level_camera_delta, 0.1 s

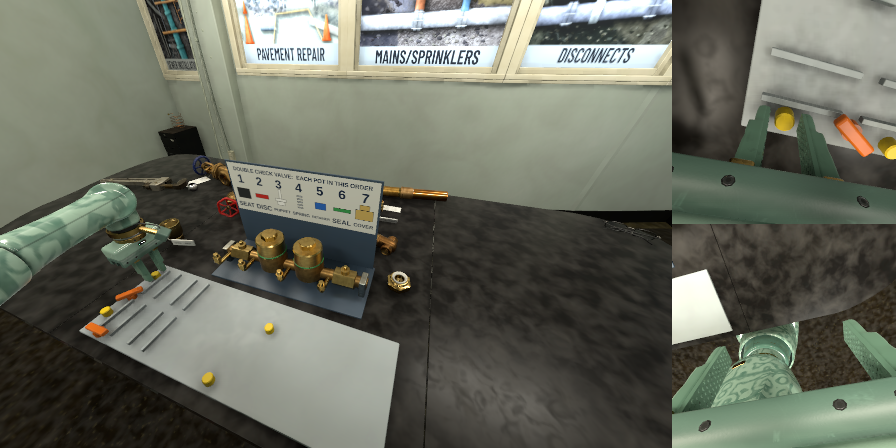R 304 91 93, 1 100 0, 94 0 -35, 110. L -479 470 433, 0 100 -1, -31 -1 -95, 28. Base. Head 6 36. Camera 499, 0 59 81, 100 0 0

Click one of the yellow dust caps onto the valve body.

R500500500 L500500500500500500480 B500500500
